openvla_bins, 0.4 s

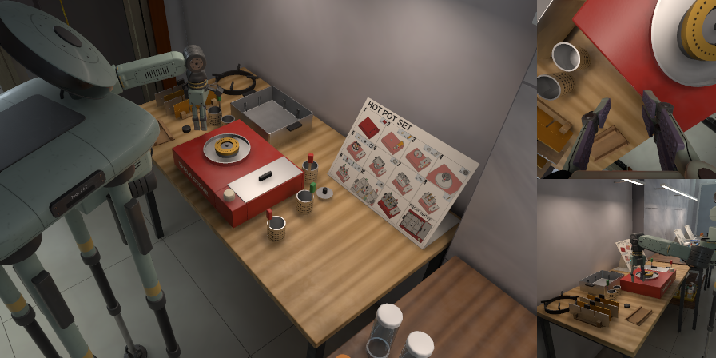R -239 -209 1621, 0 73 68, -9 68 -73, 50. Base. Camera 1080, 0 -73 -68

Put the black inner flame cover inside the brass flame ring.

81 112 197 127 126 125 107 128 128 128
